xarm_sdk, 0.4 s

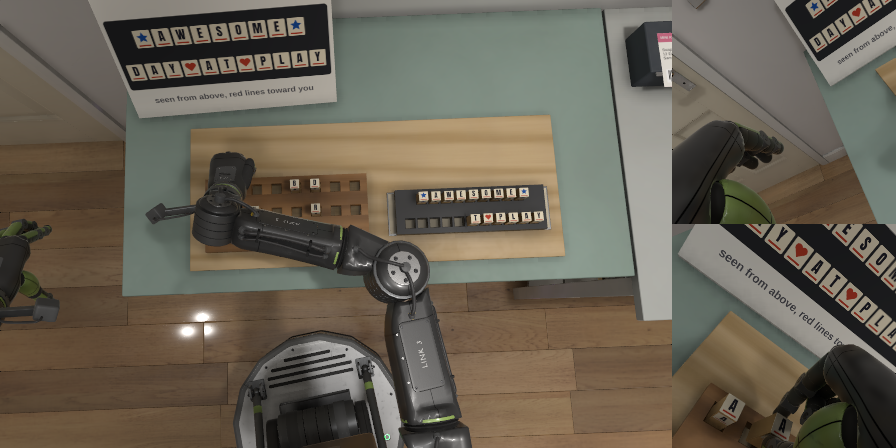R 598 30 76, 0 -1 -100, 99 -17 0, 5, tips 15 31 124, 16 58 126, 6 44 72, -10 40 63, -22 40 57. L 481 314 243, 0 0 -100, -100 0 0, 96, tips 15 12 123, 21 -106 124, 4 -106 125, -13 -107 122, -28 -104 102. Base. Camera 329 -125 1060, 15 -3 -99, -20 -98 -1
right.set_servo_cartesian([597.6, 30.2, 75.9, -179.9, 0.3, 80.3])
right.set_gripper_position(48)
right.move_thumb(15.3, 30.5, 124.3)
right.move_index(15.7, 58.3, 125.8)
right.move_middle(5.9, 43.7, 71.7)
right.move_ring(-10.2, 40.0, 63.4)
right.move_little(-21.5, 39.5, 57.3)
left.set_servo_cartesian([481.2, 313.7, 243.4, 179.9, -0.1, -90.0])
left.set_gripper_position(850)
left.move_thumb(15.1, 12.0, 123.1)
left.move_index(21.1, -105.6, 124.2)
left.move_middle(4.0, -106.2, 125.3)
left.move_ring(-12.5, -106.9, 121.5)
left.move_little(-28.1, -104.4, 102.2)
base.move(0.0, 0.0, 0.0)

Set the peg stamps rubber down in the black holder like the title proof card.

right.set_servo_cartesian([579.0, -20.6, 130.8, -179.9, 0.3, 80.3])
right.set_gripper_position(0)
right.move_thumb(16.4, 46.3, 119.4)
right.move_index(17.9, 43.3, 119.8)
right.move_middle(5.9, 43.8, 67.8)
right.move_ring(-10.2, 40.0, 60.1)
right.move_little(-20.7, 40.0, 54.5)
left.set_servo_cartesian([480.8, 313.9, 243.5, 179.9, 0.0, -90.0])
